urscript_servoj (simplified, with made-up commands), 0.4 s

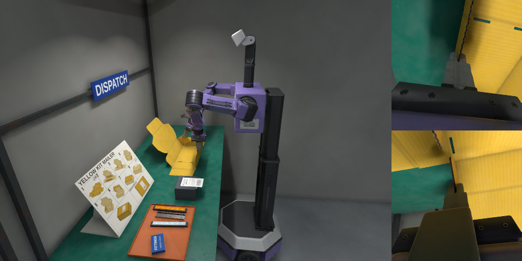R joints 87 42 68 117 -113 -80 -65, 500 -124 89, 51 -2 -86, 3 100 0, 2. L joints 110 19 48 118 -72 -59 16, 363 59 69, 0 0 -100, 100 -2 0, 3. Torso joints 797. Base. Camera 162 1462 797, 14 -91 -38, -99 -14 -3
right: servoj([1.5207, 0.7298, 1.1841, 2.0452, -1.9806, -1.4014, -1.1358])
right: rq_move(249)
left: servoj([1.9120, 0.3316, 0.8382, 2.0572, -1.2610, -1.0305, 0.2743])
left: rq_move(248)
set_torso([0.797])
set_base([0.000, 0.000, 0.0000])

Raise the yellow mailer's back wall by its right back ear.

right: servoj([1.3732, 0.7401, 1.0755, 2.1775, -2.4625, -1.5594, -0.8021])
right: rq_move(255)
left: servoj([1.8970, 0.3211, 0.8290, 2.0378, -1.2731, -1.0206, 0.2933])
left: rq_move(254)
set_torso([0.796])
set_base([0.000, 0.000, 0.0002])
